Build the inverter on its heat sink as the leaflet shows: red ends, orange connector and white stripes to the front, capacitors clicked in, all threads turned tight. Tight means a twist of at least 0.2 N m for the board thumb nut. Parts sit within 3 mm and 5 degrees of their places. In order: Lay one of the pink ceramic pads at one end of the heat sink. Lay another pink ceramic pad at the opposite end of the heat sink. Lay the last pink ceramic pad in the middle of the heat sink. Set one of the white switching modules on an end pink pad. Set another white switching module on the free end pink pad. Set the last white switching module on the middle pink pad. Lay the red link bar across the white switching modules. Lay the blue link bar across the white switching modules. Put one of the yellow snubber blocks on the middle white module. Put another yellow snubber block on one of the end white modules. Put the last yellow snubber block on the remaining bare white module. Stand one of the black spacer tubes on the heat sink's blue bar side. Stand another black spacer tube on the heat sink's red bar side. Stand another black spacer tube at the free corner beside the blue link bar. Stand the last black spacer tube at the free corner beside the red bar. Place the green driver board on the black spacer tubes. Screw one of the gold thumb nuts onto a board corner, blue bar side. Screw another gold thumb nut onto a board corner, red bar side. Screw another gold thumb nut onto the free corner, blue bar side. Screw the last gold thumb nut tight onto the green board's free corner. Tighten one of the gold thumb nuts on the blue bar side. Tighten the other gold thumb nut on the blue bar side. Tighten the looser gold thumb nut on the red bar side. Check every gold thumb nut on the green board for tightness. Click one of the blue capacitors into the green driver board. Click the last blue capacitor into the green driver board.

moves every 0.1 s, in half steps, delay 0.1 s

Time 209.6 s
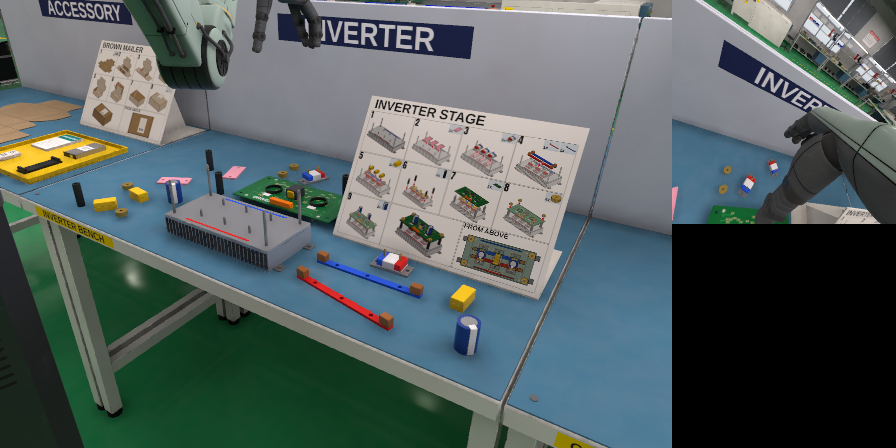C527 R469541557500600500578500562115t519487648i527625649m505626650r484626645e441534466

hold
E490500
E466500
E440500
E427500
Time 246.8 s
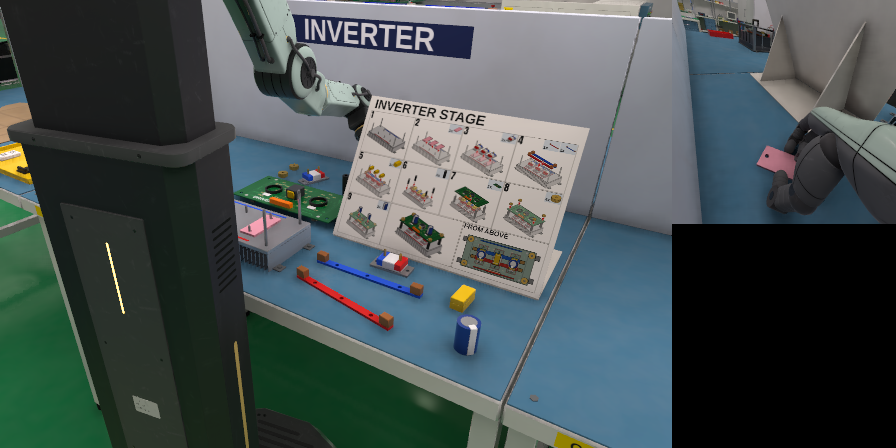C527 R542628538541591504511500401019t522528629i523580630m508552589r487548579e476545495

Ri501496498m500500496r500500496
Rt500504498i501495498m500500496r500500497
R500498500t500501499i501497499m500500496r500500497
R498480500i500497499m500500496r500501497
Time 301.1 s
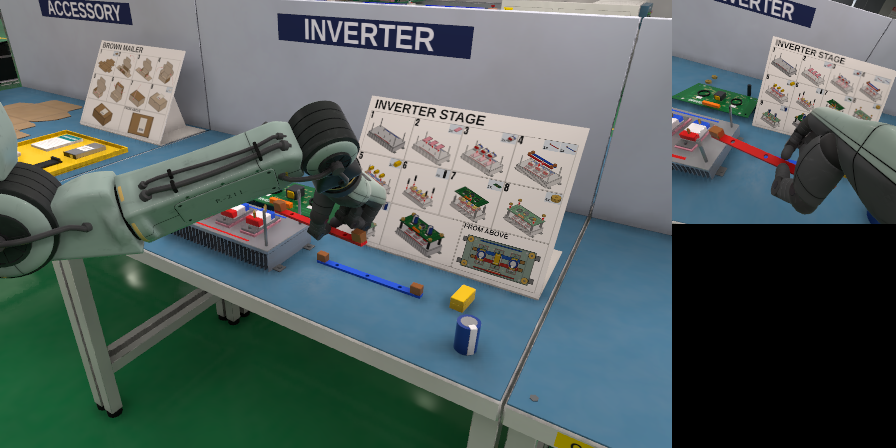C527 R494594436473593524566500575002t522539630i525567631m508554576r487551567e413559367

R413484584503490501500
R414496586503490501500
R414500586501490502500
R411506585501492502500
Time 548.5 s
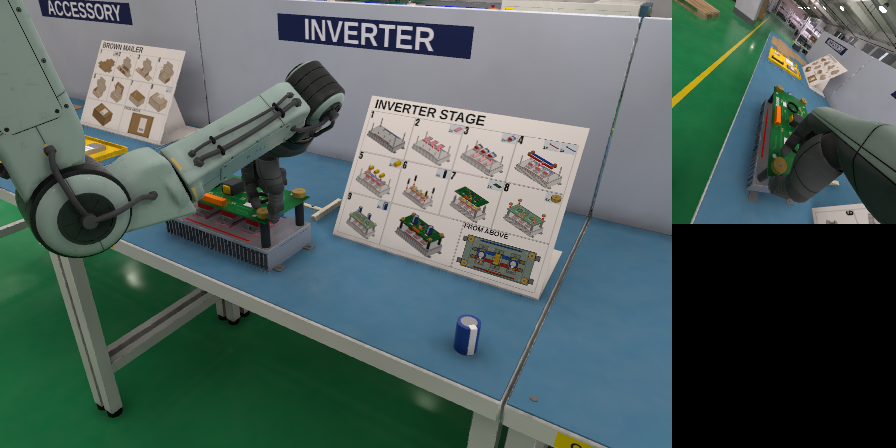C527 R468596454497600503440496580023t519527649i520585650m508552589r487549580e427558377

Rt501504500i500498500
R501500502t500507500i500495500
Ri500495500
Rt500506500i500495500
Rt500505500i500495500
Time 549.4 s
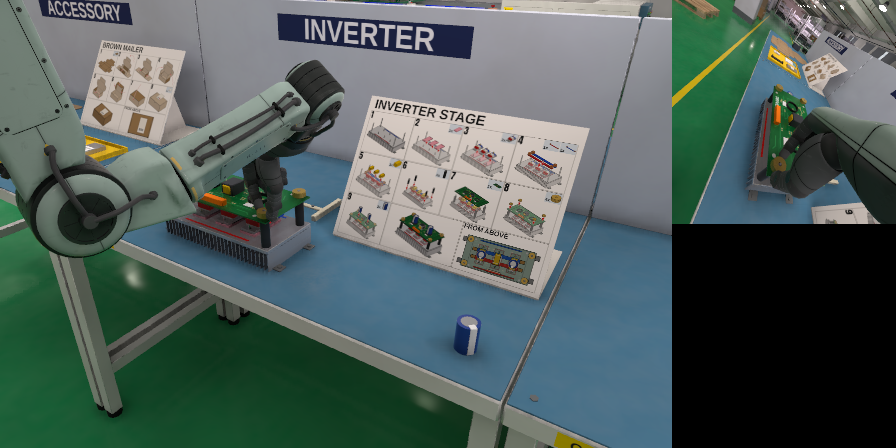C527 R468596454497600503440496580011t519534649i521576651m508552590r487549580e427558377

Rt501515497i501489497m500499496r500500496
Rt502518495i502486496
R500500500m500500496r500500496
Rt502517495i503484495m500500496r500500497
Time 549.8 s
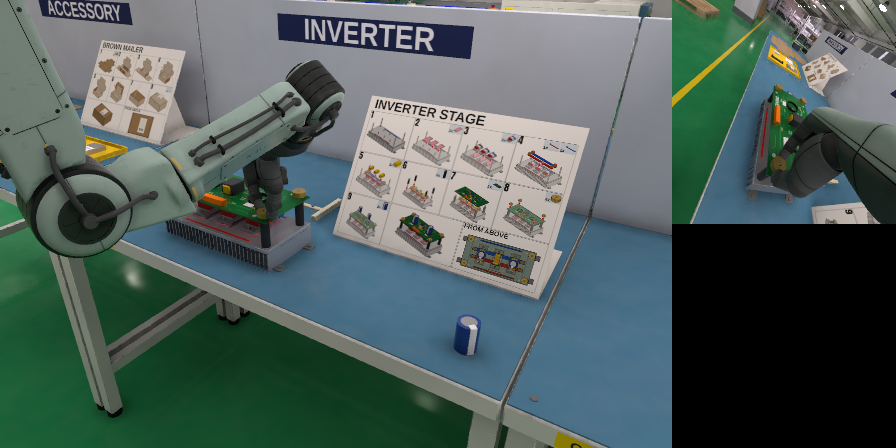C527 R468596454497600503440496580008t519537649i521576650m508552586r487549576e428558377

Rt502519494i503482494m500500496r500500497
Rt502520494i503481494m500500496r500500497
R497500499500502500500t503525491i504477491m500500496r500501497
R496502497500516500500t505538484i507465484m500500497r499501497
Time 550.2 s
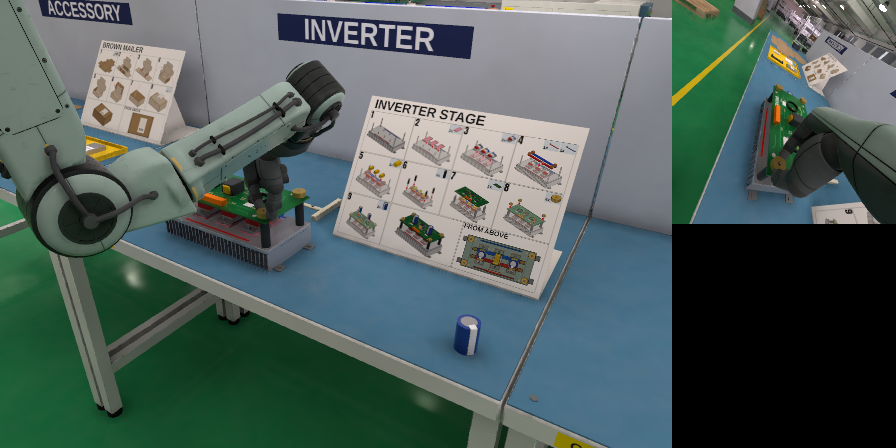C527 R468596454497600503440496580007t519537648i521575650m508552581r487549572e427558377

R494502496500530500500t506542481i508461481m500501497r499501497
R494502496500536500500i508461481r500501498
R494502496500536500500t510541481m500501498r500501498
R493502494500522500500i508462481m500501498r500501499
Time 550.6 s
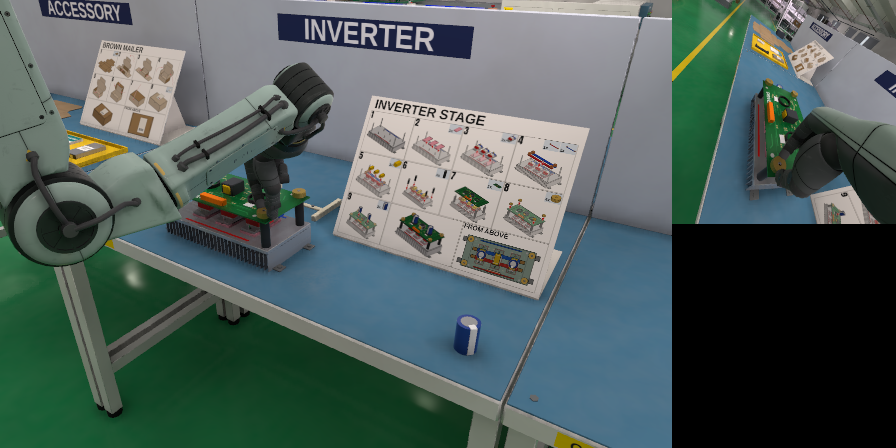C527 R468596454498600504459496591002t510542646i521573649m508553577r486551568e421559371

R493502494500508500500t518536484
R493502494
Rt512523489i506468483
R499498498500500500500
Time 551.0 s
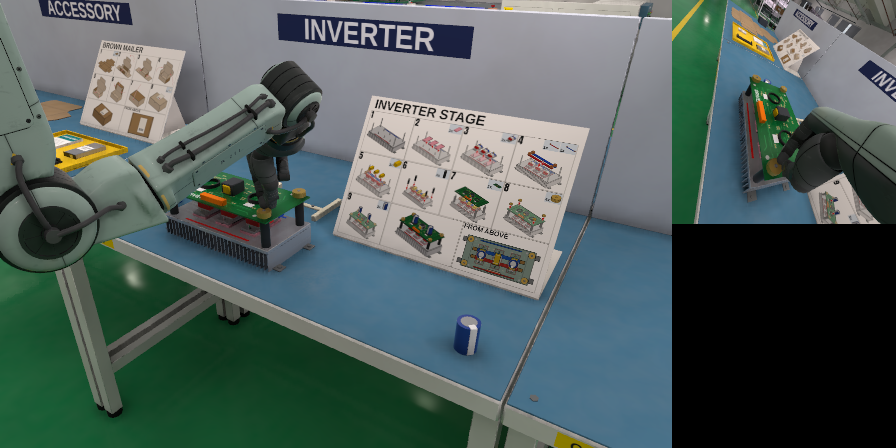C527 R469595455499600505466495594000t511557642i523564647m508554575r486551568e420560371

Rt512522489i506471484
Rt511520490
hold
hold
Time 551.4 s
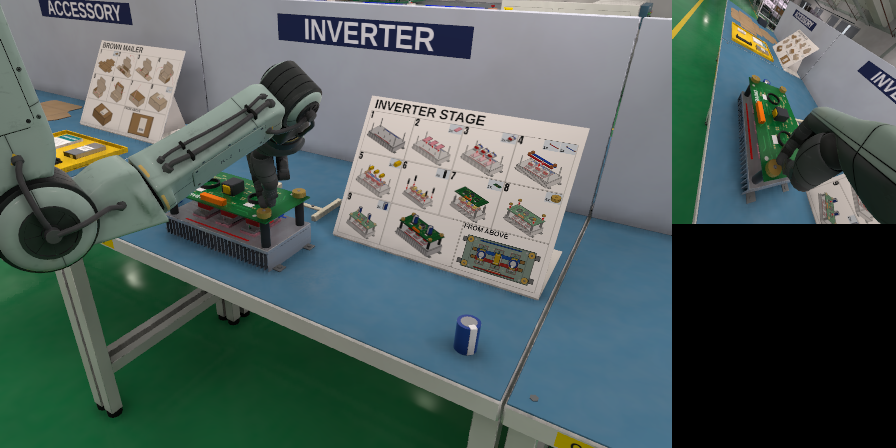C527 R469595455499600506466494594000t512559641i523563647m508554575r486551568e420560371

R499500498500500500500
Rt511519489
Ri506474485
R501500497t510518489
Ri507475486
Rt510517489i507476486
R500500496t509515490i507478487m500500501
R497506488498500501500t508502497i505491496m500499503r500499503
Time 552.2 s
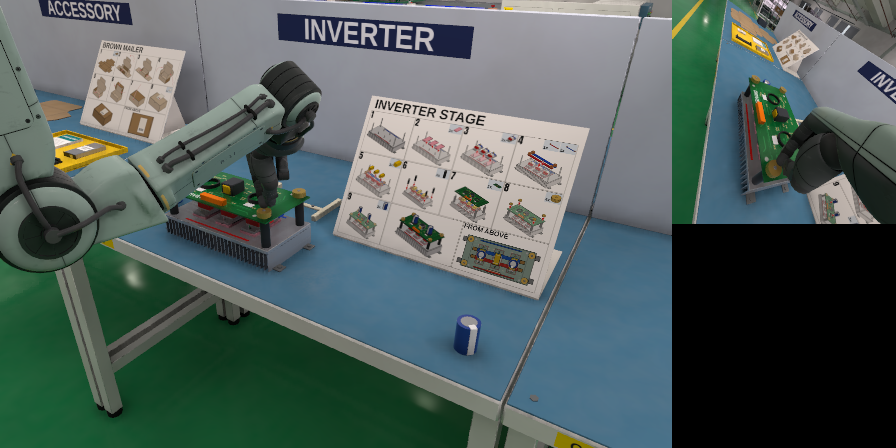C527 R469595456499600506466494594000t512558640i523562646m508554576r486551568e420560371

R494510483496498502500t506480505i501513504m500499508r500497508
R492510484t504468507i499525506m499499511r500498507
Rt502470506i497526506m499500510r500499507
R493516494496500502500t502476505i497525504r500500505
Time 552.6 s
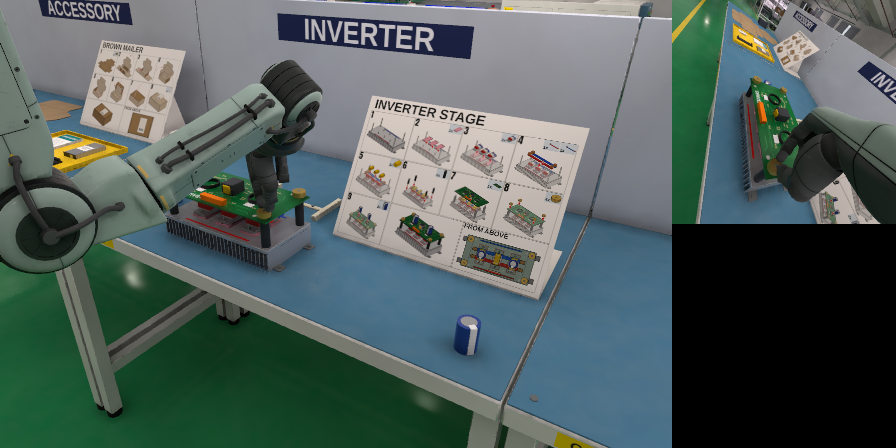C527 R468596453499600505466495594017t517532646i523583652m508552587r486549576e420560370

Rt501493502i497506500
Rt501500501i498497499r500500502
Rt501503501i500495499
R499498498i500496499
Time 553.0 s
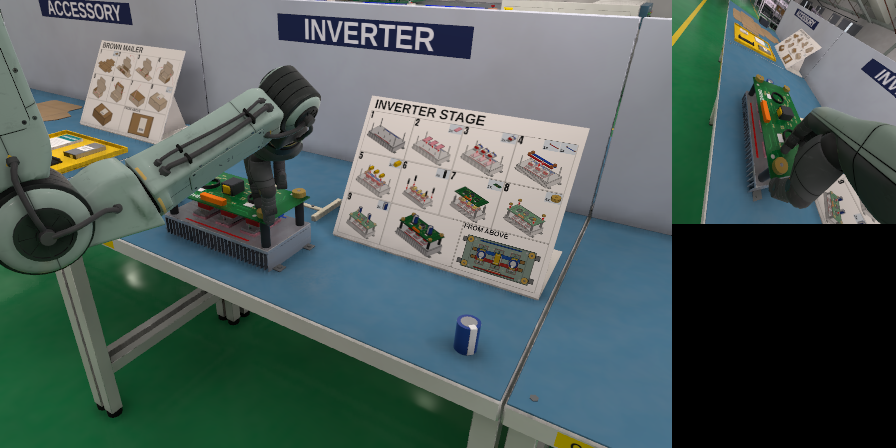C527 R468597453498600504466495594025t518525648i521587651m508553589r486548580e419560370

Rt500502500
Rt500502500i499499500
Ri499500500
hold
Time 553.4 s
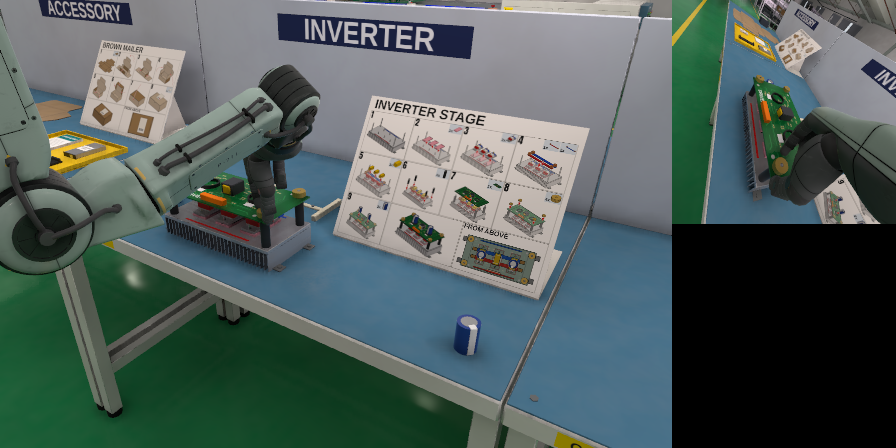C527 R467596453498600504466495594022t519528648i520586651m508553589r486548580e419560370

Ri499500500
hold
R503500501
R505500502t501501501
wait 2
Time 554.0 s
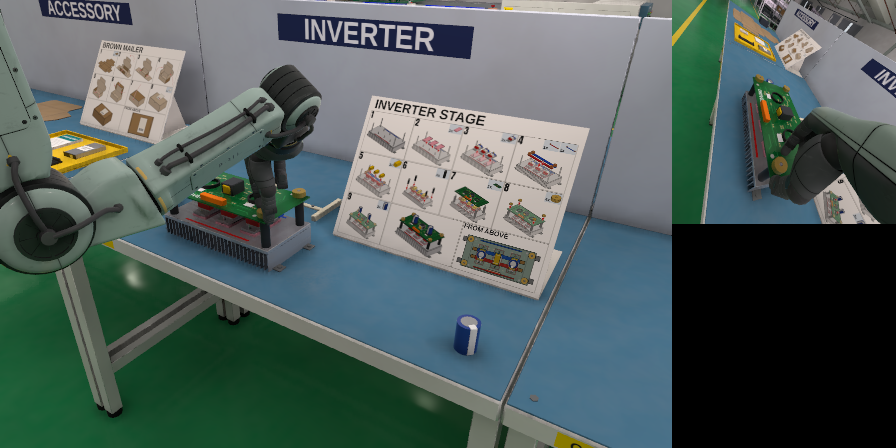C527 R468596453498600504466495594022t519528648i520586651m508553589r486548580e420560371

R500498500
hold
hold
Rt500501500i500496500
Rt500504500i501492500
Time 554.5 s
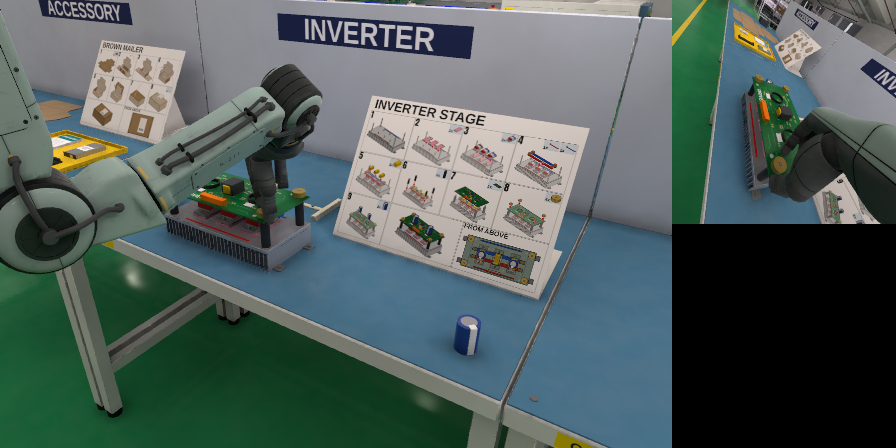C527 R468596454498600504466495594021t519529649i520586651m508553589r486548580e420560371

Rt500505500i501491500
Rt500505500i501491500
Rt500505500i501492500
Rt500504500i500497500
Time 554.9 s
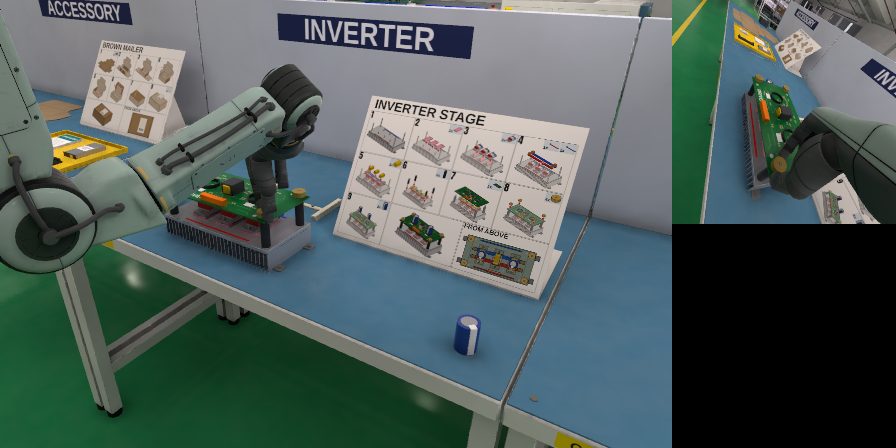C527 R468596454498600504466495594011t520534649i521576652m508553589r486548580e420560371

Rt500501500
Rt500506498i501489497r500500499
Rt501514496i503481494m500500496r500500496
Rt502520494i505474491
R499500498t502520494i504475491m500500496r500500496
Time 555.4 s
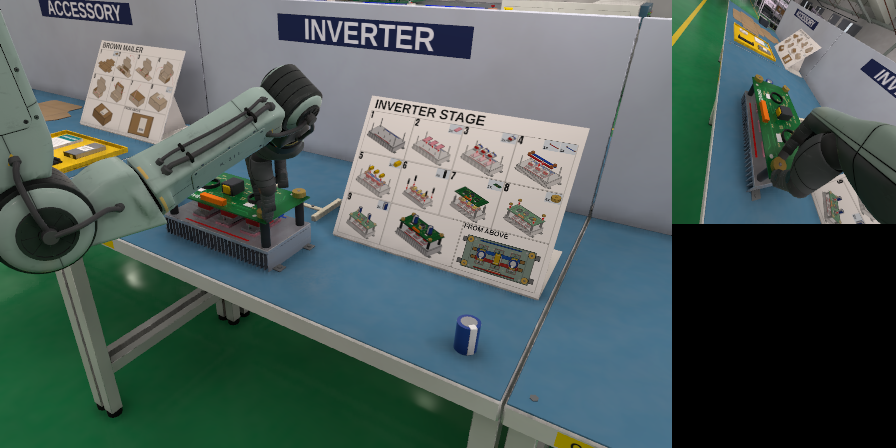C527 R468596454498600504466495594008t520536649i522574651m508553586r486549577e420560371

Ri503475491m500500496r500500497
Rr500500497
Rm501500496r500501497
hold
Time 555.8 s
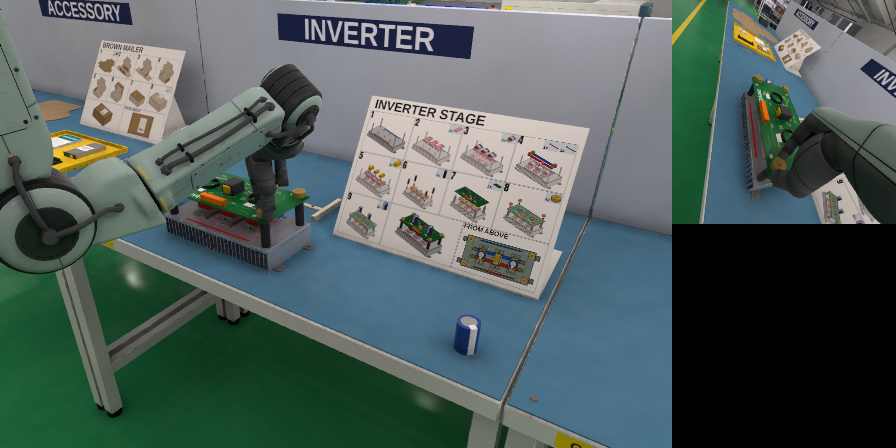C527 R468596454498600504466495594008t520536649i522573651m508553582r486549573e420560371

Rt502521493i504474490m500500496r500501497
R499500498500512500500t504533487i507463483m500500497r500501497
R496502497500528500500t505541481i508455476m500501497
R496502497499536498500m500501498r500501498
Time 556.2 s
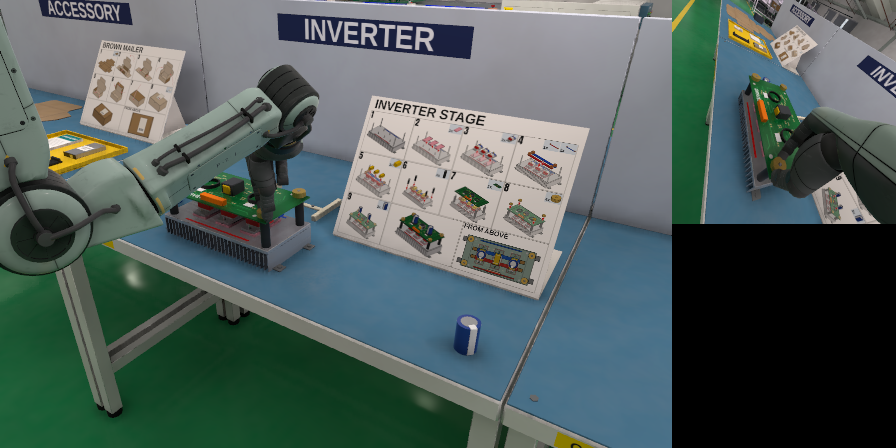C527 R468596454499600505476495597007t518537648i521573651m508553577r486550569e417560368

R499502498499538498500r500501498
R500502500500526500500t510540482m500500499
R502502499
R502502499500502500500
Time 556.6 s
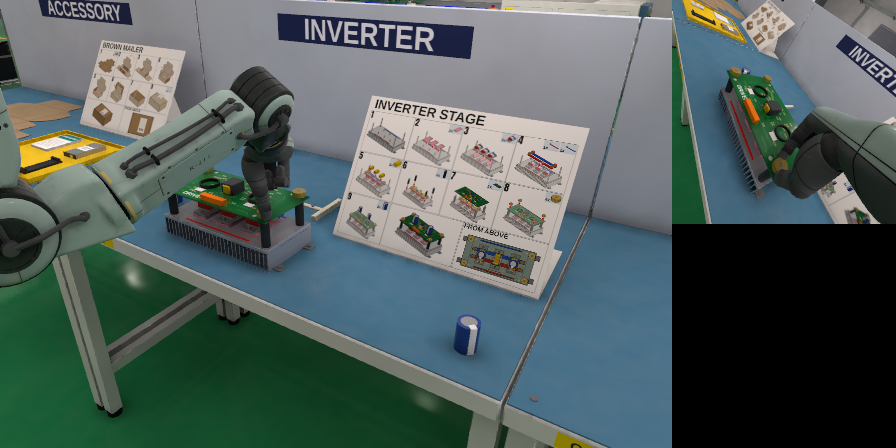C527 R468596454500600505494495600006t514538648i522573651m508554576r486551567e413560365

hold
Rt513540481
R504502498499508498500
R504502500499516498500
R504502500500518500500t514540482
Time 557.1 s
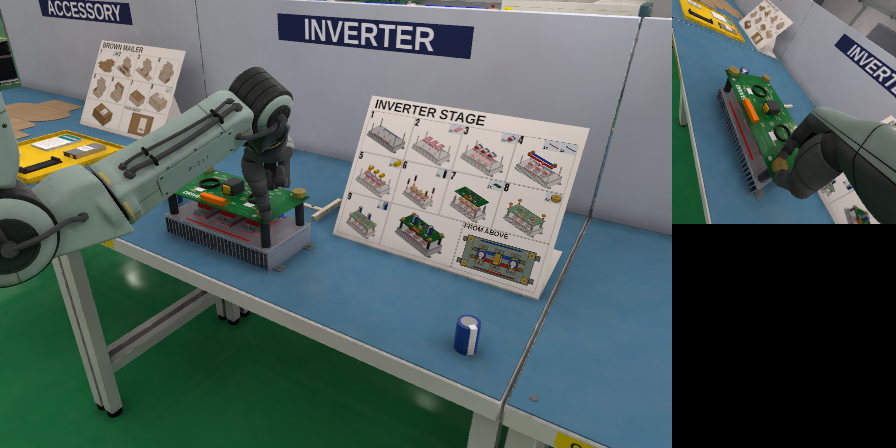C527 R468596454500600505498495600006t514538647i522573651m508554576r486551567e412560363

R505500497500518500500
R505500497499514498500t516541482
R505502497499508498500
hold
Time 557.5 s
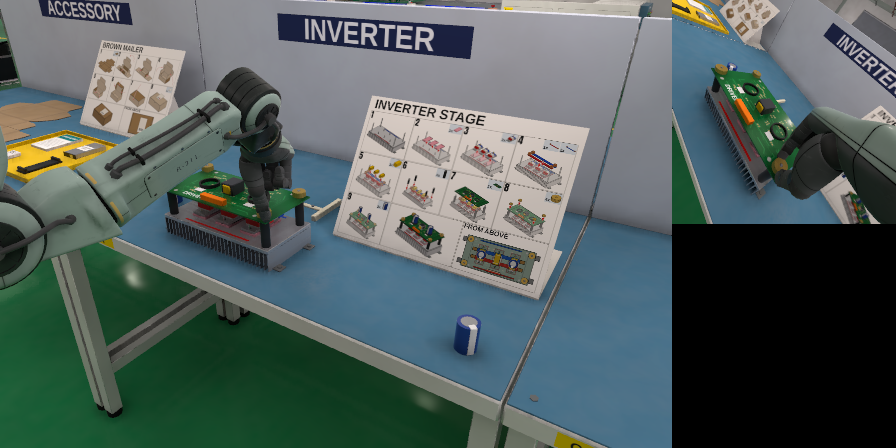C527 R468596454501600505508495600006t514538648i523572651m508554576r486551567e410560362

Rt517541481
hold
R504502498498508501500
R504502498498516501500
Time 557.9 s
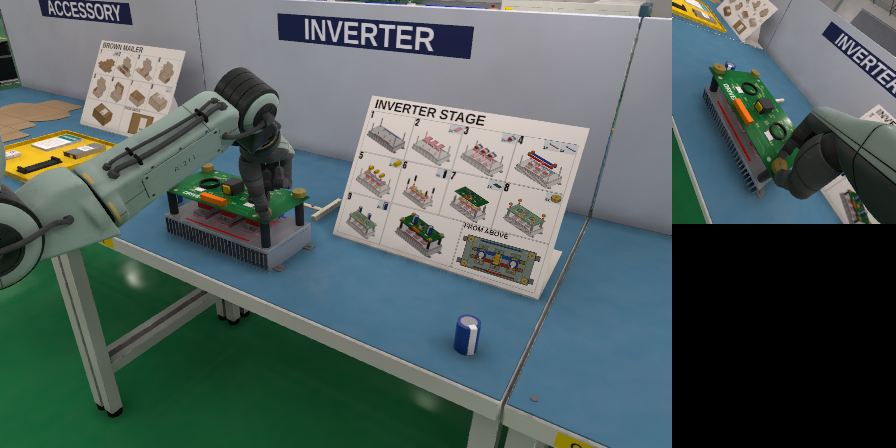C527 R468596454501600505509495599006t514538648i523573651m508554576r486551567e410560362

R504502498500520500500t518541481
R504502498499520498500
R504502498499516498500
hold
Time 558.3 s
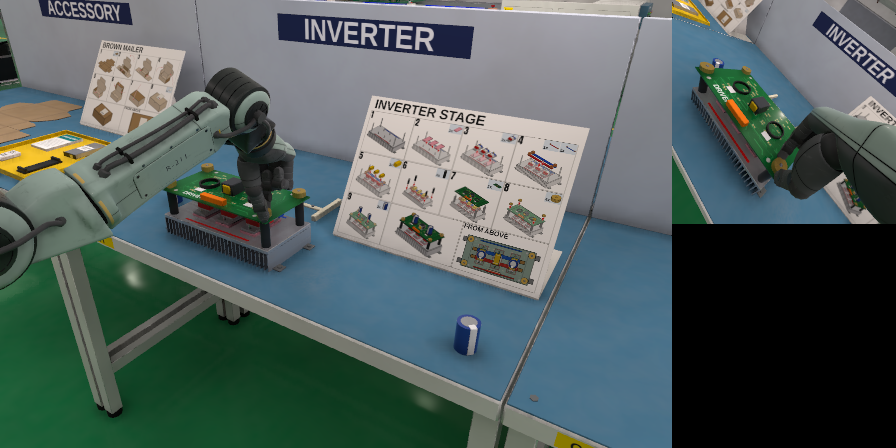C527 R468596454501600504521496598006t515538648i523572651m508554576r486551567e408559359

Rt519542480i508457477
hold
hold
R504502498500506500500
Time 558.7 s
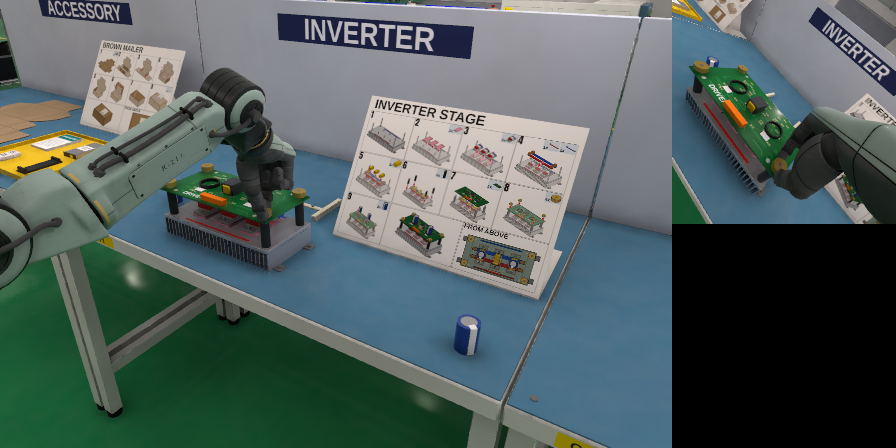C527 R468596454501600505522495597007t515537648i522572651m508554576r486551567e408559359

R504502498500512500500
R503502496500514500500t520542480i509458478
R503502496500516500500
hold
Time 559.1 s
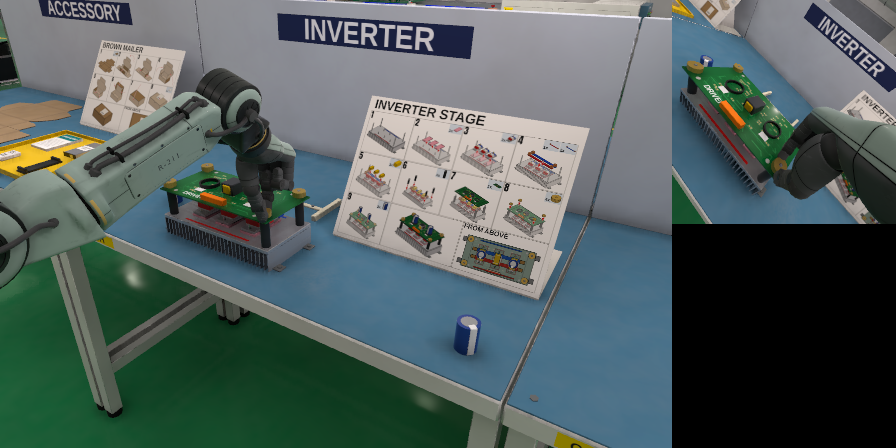C527 R468596454501600505529495596007t516537648i521573651m508554576r486551567e407559358

R501500497497506499500
hold
R501502497500504500500
hold
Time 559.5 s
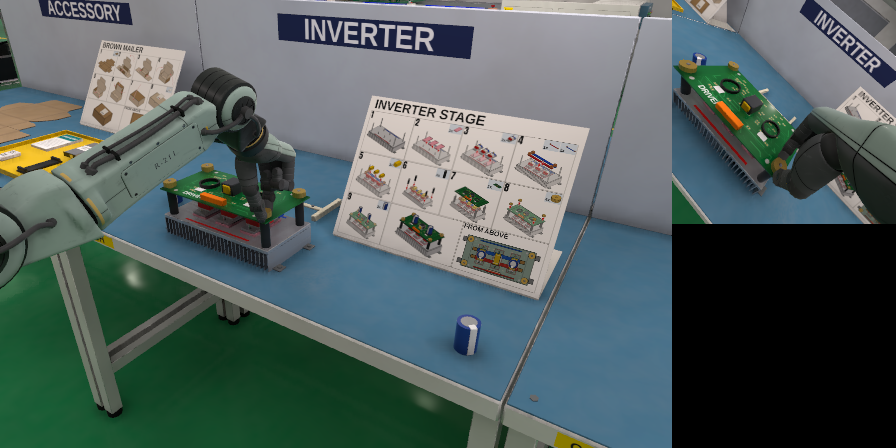C527 R468596454502600504531496595007t517537648i521573651m508554576r486551567e407559358

Rt518539483i508462482
Rt509518495i503481494
Rt500499500i500499500
Ri500501500
hold
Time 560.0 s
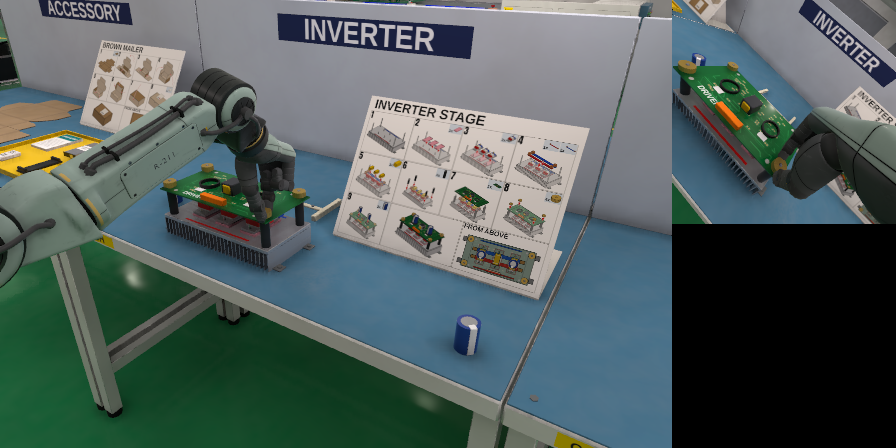C527 R468596454502600504532495595010t516536648i521575652m508554576r486551567e407559357

Rt501499500i500499499
R502500499t501498500i500500499
R504484503500496500500t501495500i499504499m500500502r500499502
R506462508500492500500t502493500i499508498r500498506
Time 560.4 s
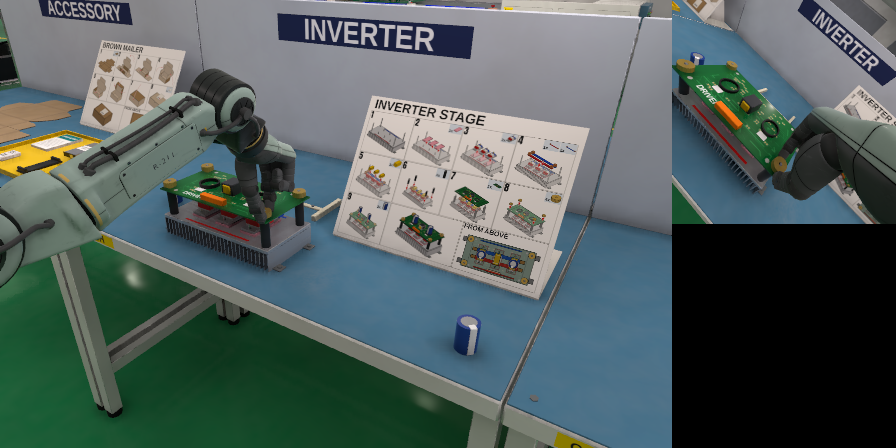C527 R468596453501600504532496595012t517534648i521577651m508554576r486551567e407559358

R514456520500480500500t502492500i498510499m500499508r500499506
R523468535498464501500t502496501i499506500m500500507r500499507
R528482546498452501500i500502500m499500507r500499506
R533492551500448500500i500499500m499499506r500499505
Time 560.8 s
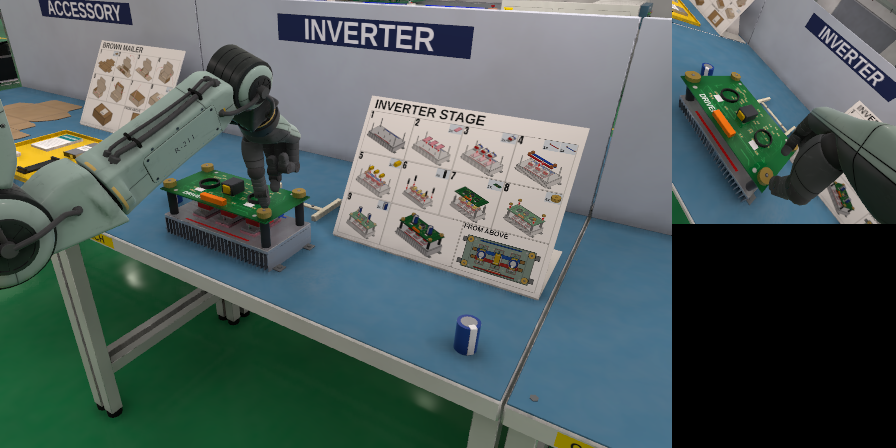C527 R472588459501600504512496599024t519526649i519586650m508553584r486549575e418560370

R534498553500448500500
R533502551501446502500m500500503
R530510545501450502500r500500501
R528520540500458500500
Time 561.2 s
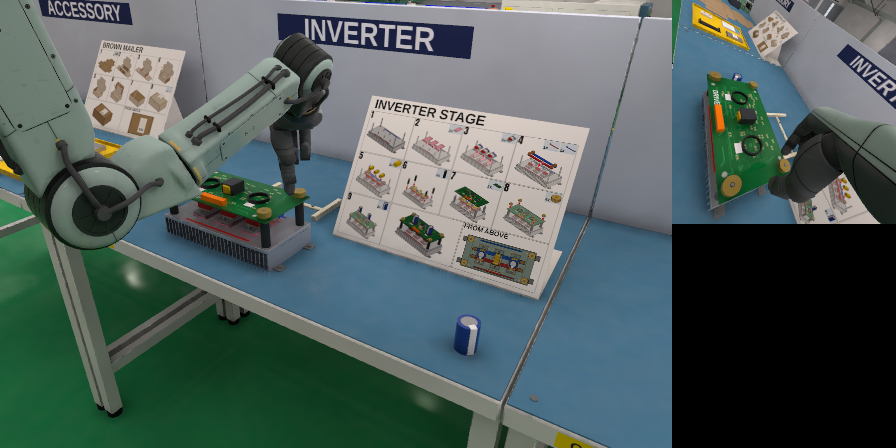C527 R479588470499600504472496596023t519526649i520586650m508552589r486548579e435556385

R517532527500472500500
R508538512500488500500
R502530504502496499500
hold
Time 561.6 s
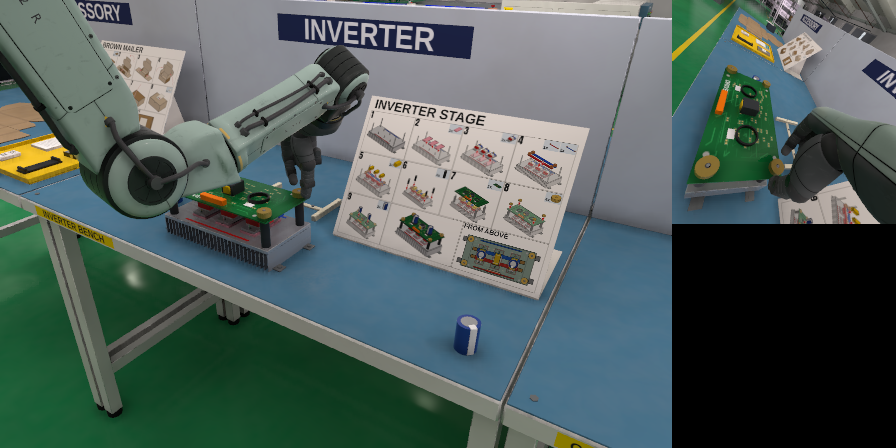C527 R482596475498600503455496589023t519526649i520586650m508552589r486548580e440553390

hold
hold
hold
Rt500504499i500498500
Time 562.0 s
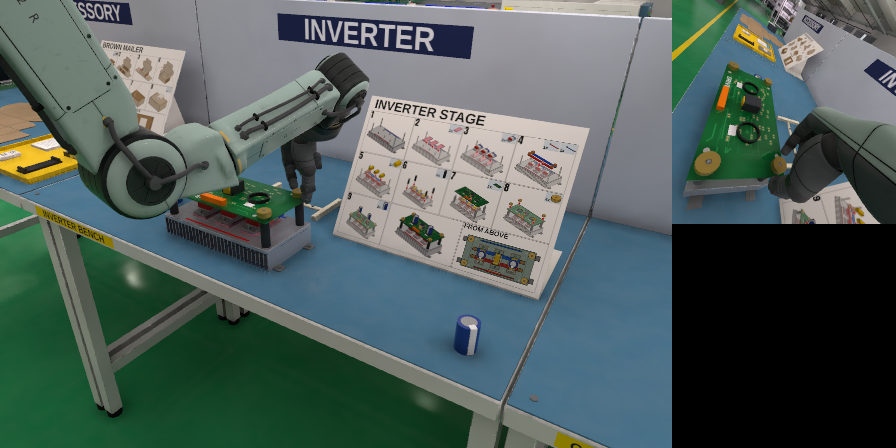C527 R482596476498600504455496589023t519526649i520586650m508552589r486548580e440554390

Rt500507499i500496500
Rt500506500i500496500
Ri500496500
Rt500503500i500496500
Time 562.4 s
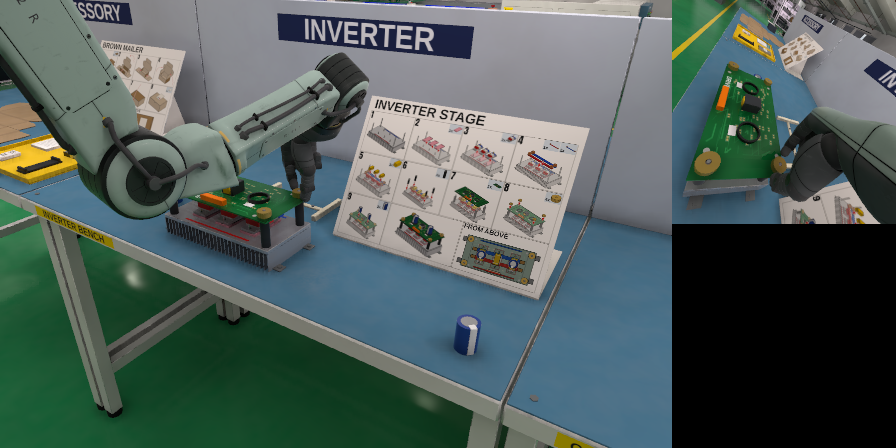C527 R482596475498600504455496589016t519533649i520583650m508552589r486548580e440554390

Rt500504500i500495500
Rt500504500i501495500
Rt500499500i501495500
R500500500i500495500
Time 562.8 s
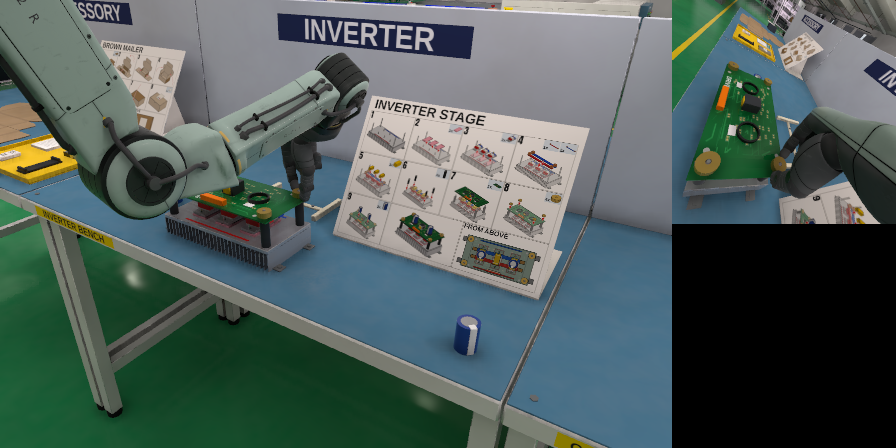C527 R482596475498600504455496589011t519535649i521577650m508552589r486548580e440554390

Rt500506499i500496499
Rt501513497i501491497m500500496r500500497
Rt501511497i501492497r500500496
Rt501511498i501491498m500500496
Rt501510498m500500496r500500497
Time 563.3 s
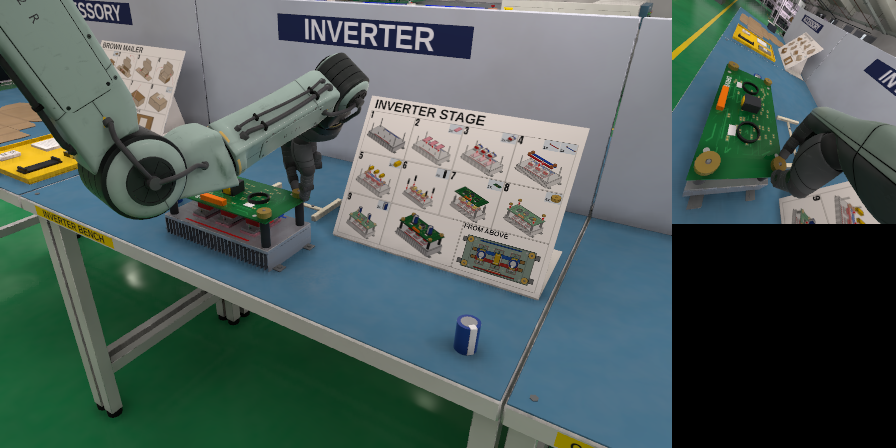C527 R482596475498600504455496589009t519536648i521576650m508553586r486549576e440554390

Ri502490497m500500496r500500497
Rt501511497m500500496r500500497
Ri502489497m500500496r500501497
R499500498500504500500t501516496i502485496m500500496r500501497
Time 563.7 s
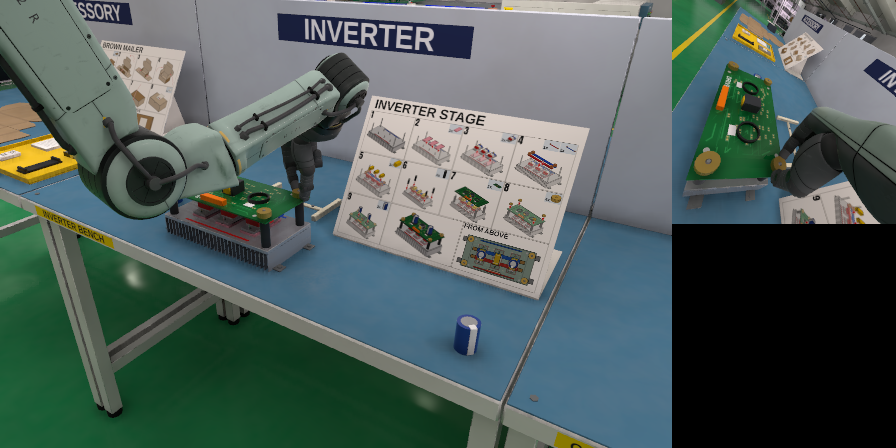C527 R482596475498600504455496589009t519536649i521576650m508553581r486549573e440554390

R497502499500520500500t502524492i503477492r500501497
R495502498500534500500t503527491i504474490m500501498r500501497
R497502499500538500500t504530489i505472489m500501498r500501498
R497502499500532500500t507534487i506468486r500501498
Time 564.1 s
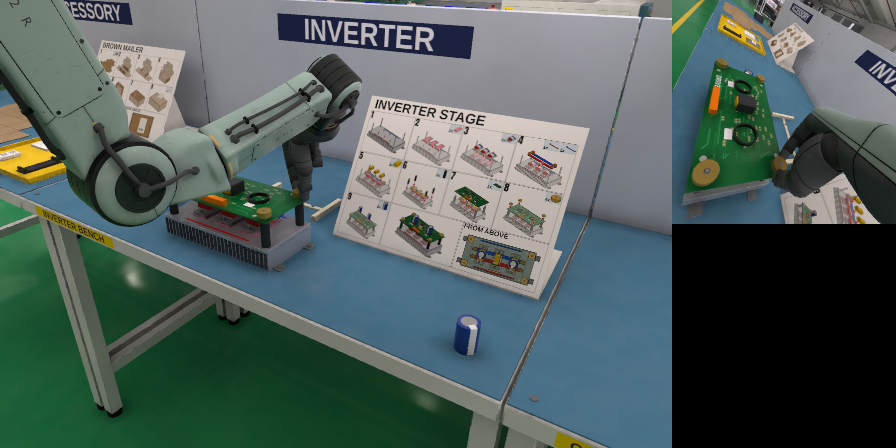C527 R482596475499600504471496596008t517537648i521575650m508554577r486550569e435556386

R498502501500518500500t509538484i507465483r500501499
Rt510541481i508461480
Rt511542481
R500500500
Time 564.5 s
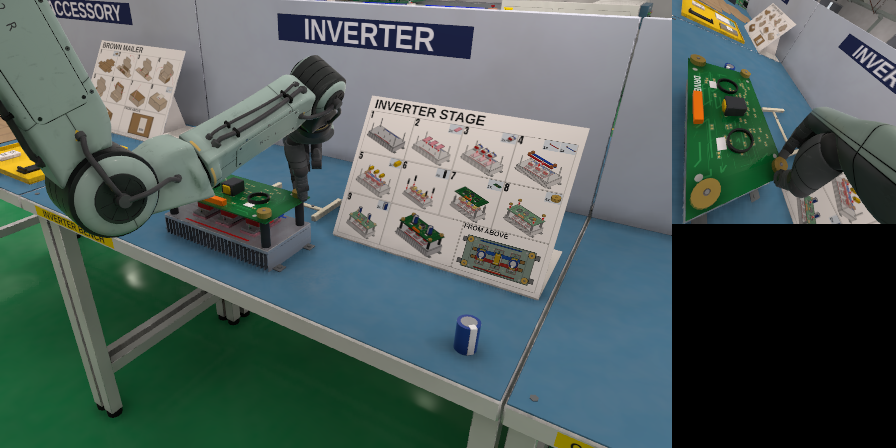C527 R482597475499600504483496598007t515538648i521574649m508554576r486551568e433556384

R500500500500502500500
R500502500500510500500t511538484i506466484m500500499r500501499
R503502501500516500500t511531488i505472488m500501498r500501498
R502502499500518500500t511524492i503479492m500501498r500501498
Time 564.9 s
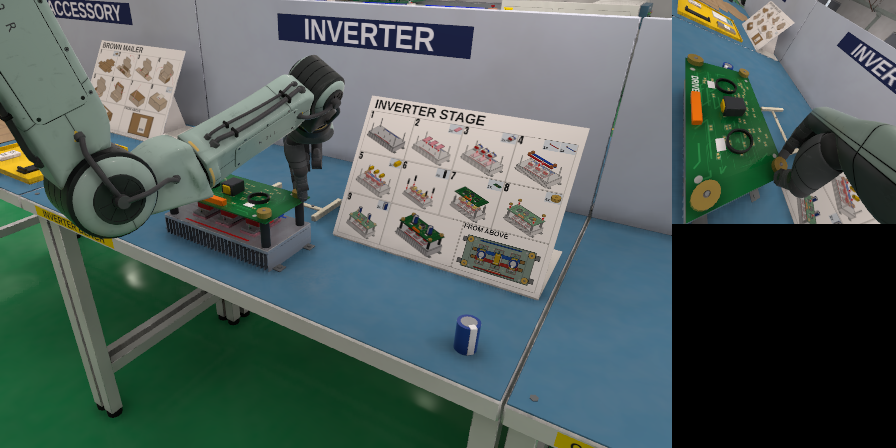C527 R482596475500600504487496599007t515538648i522574650m508554575r486552567e432557383

R500502500500518500500t511527490i503476490m500500499r500500499
Rt512531488i504471488m500500501r500500501
Rt512535485i505468485
Rt513539483i507464483m500500501
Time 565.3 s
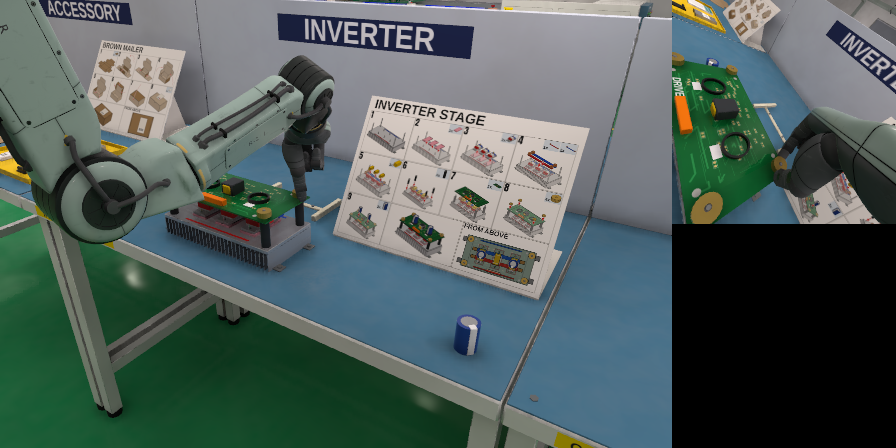C527 R482597475500600504497496600007t516538648i521574649m508555575r486552566e430557382

Rt514541481i508462482
R500500500500504500500
R500502500500512500500
R500502500502518499500
R500500500502520499500
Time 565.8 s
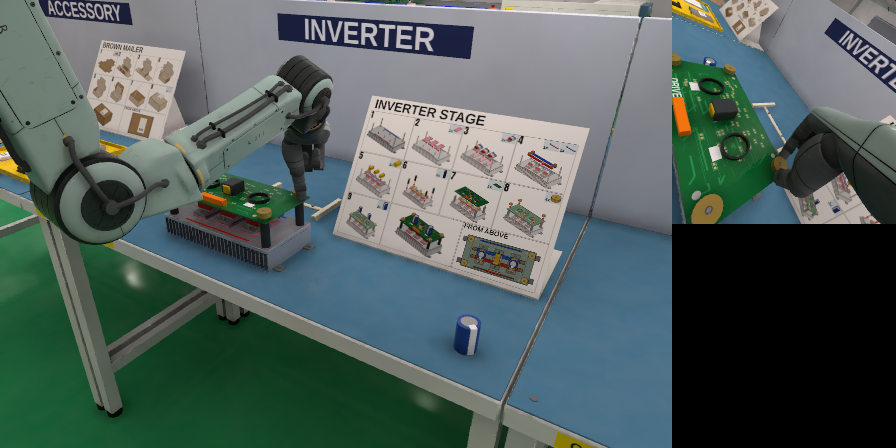C527 R482597475500600504502496600006t515538648i521574649m508554575r486552567e428558381

R500500500500518500500
Rt517542480i508463482
R500500500500504500500
hold
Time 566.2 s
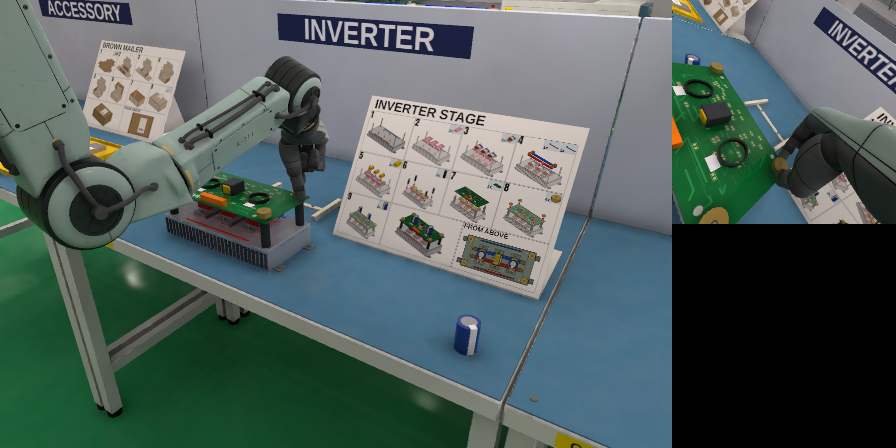C527 R482597475500600504511496599006t513539648i521574649m508554575r486552567e427558380

hold
R502500499500510500500
R502500499500518500500t519542480i507464483
R502500499500522500500
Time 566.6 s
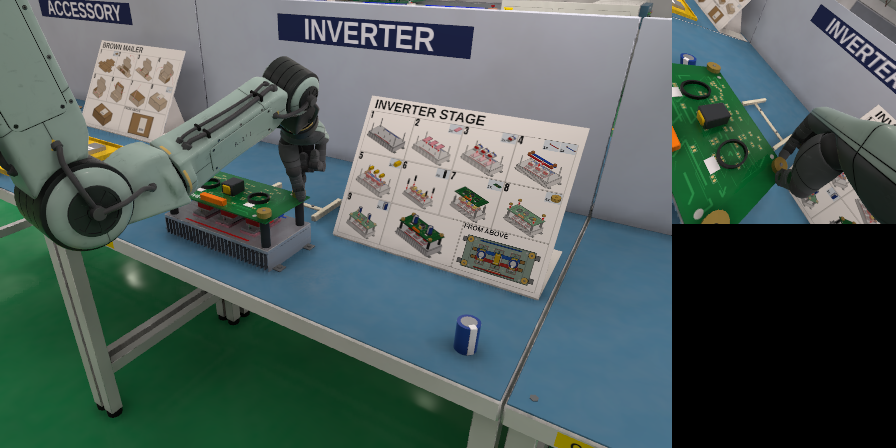C527 R482597475501600504517496599006t513539648i522574649m508554575r486552567e426558379

R502500499500520500500
R502500499500512500500
Rt520542480i506463482
hold
